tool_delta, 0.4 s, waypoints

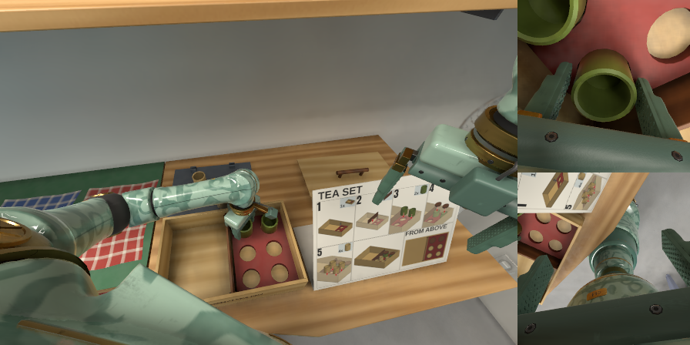R 231 252 143, -1 100 0, 80 1 -61, 110. L -45 599 306, -1 100 0, -55 -1 -84, 62. Base. Head 25 48. Camera 641, 0 74 67, 100 0 0

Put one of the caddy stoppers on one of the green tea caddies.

R501500501499499500500 L500500492500501499500 B500500499 E501499
